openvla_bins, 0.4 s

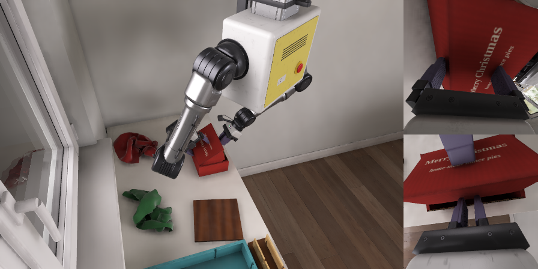R 104 31 1481, -64 68 36, -28 -64 71, 17. L -16 59 1460, 59 47 66, 76 -61 -25, 94. Base. Camera 1117, 0 -74 -67

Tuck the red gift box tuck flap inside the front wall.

130 132 132 128 128 128 45 129 129 130 125 122 135 255 128 128 128
